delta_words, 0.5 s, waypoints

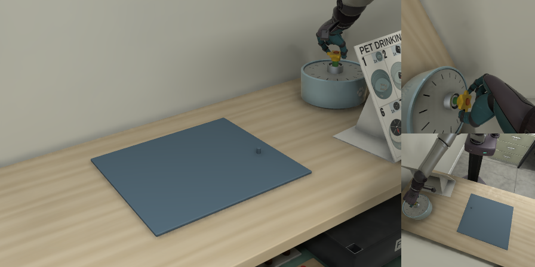R 391 485 1461, 39 87 29, -59 0 80, 29, tips 14 16 124, 15 75 125, 6 45 62, -10 43 56, -22 42 51. Base. Camera 636, -2 45 89, 100 5 0

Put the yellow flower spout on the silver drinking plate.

R down 10 near 1 close 15t502521496i502480496m500499501r500500500l500500500 B500500500
